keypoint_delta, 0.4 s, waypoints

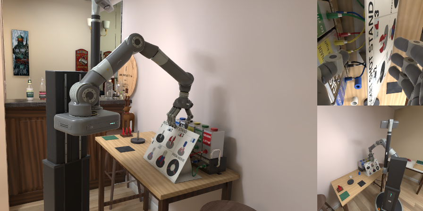R 150 339 1516, -8 100 -4, -91 -9 -41, 76, tips 0 -50 176, 30 49 178, 0 49 177, -30 49 178. Base. Camera 622, 1 15 99, 100 -5 0

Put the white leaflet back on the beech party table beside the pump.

R541422456516495512512505496t500498500i500502500m500502500r500502500 B500500500
